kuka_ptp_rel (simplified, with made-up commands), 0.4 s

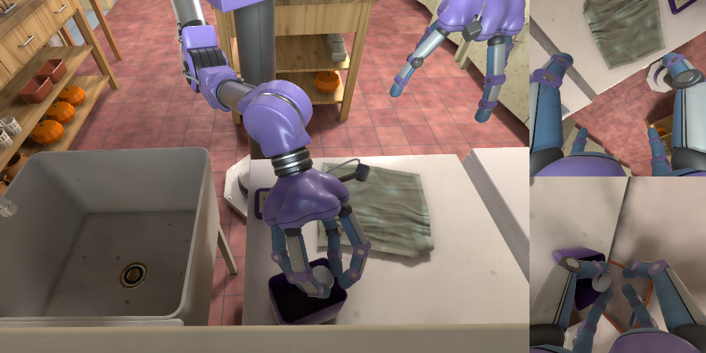R joints 46 12 66 27 -78 73, 892 -413 171, 71 -13 -70, 35 -79 50, 43, tips 0 -37 178, 25 0 175, 0 25 174, -34 8 177. L joints 73 -20 43 64 -160 156, 737 17 282, 0 0 -100, -36 -93 0, 195, tips 0 110 179, 110 0 179, 0 -110 179, -110 0 179. Camera 994 -575 643, -55 32 -77, 54 84 -4

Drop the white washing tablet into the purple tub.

R: PTP_REL {A1 -1.19, A2 0.95, A3 -1.30, A4 0.25, A5 1.68, A6 -0.65}
R: GRIP(27.6)
L: PTP_REL {A1 0.03, A2 -0.02, A3 -0.06, A4 -0.08, A5 0.08, A6 -0.05}
